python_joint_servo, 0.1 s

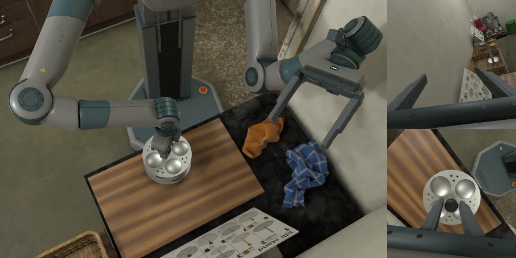R joints 76 40 -102 118 -110 77 -150, 491 -172 161, 0 0 -100, -79 61 0, 41. L joints 56 -13 19 111 42 -114 127, 706 78 600, 56 -77 -29, -81 -44 -40, 128. Torso joints 884. Camera 973 -290 1355, -40 17 -90, 31 95 4
right.servo_j([1.329, 0.692, -1.782, 2.061, -1.922, 1.347, -2.626])
right.gripper.move(0.041)
left.servo_j([0.972, -0.222, 0.331, 1.935, 0.726, -1.981, 2.217])
left.gripper.move(0.128)
torso.move(0.884)

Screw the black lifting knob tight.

right.servo_j([1.320, 0.693, -1.769, 2.060, -1.924, 1.356, -2.529])
